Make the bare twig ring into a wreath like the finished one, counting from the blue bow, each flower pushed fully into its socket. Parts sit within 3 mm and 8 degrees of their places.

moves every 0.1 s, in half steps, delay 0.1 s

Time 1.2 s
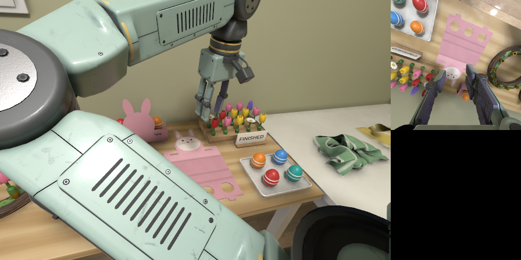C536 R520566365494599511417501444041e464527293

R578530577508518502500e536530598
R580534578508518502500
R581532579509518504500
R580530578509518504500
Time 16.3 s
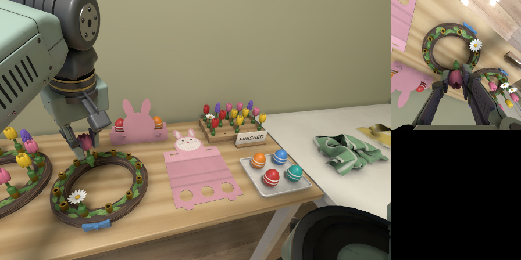C536 R445573325481597517434500425024e457543229

R436552448
R453556463500498500500
R474550480
R487538491
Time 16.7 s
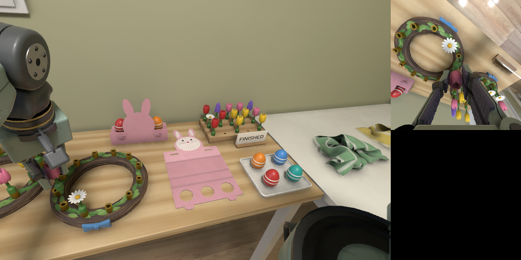C536 R434584316481597517436501423024e459550220

R496520498
hold
hold
hold
R500508500
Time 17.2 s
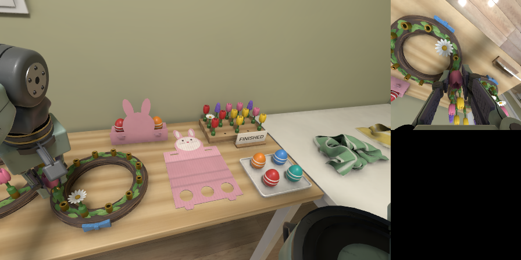C536 R434586316480597517436500423024e459552219

R502516501
R502522501
R500524500
R500524500
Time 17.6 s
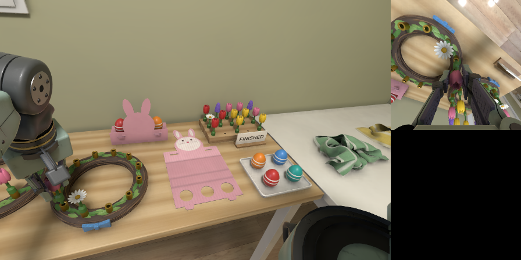C536 R434591316480597517436500423024e458554219

R500522500
R500516500
R500512500
R500508500
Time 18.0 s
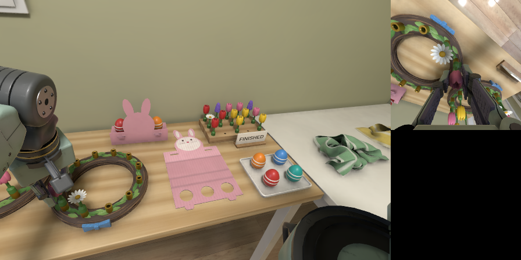C536 R434594316480597517436500423024e458555219

hold
hold
R500504500500500500510
R500502500500500500509
hold
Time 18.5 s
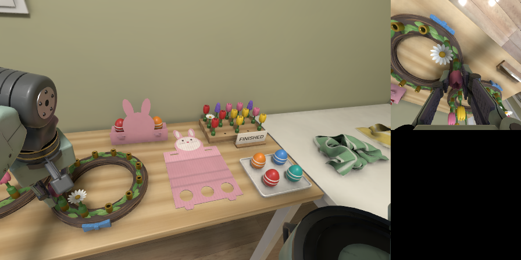C536 R434594316480597517436500423027e458556218

R500496500
R500494500
R500490500
R500474500
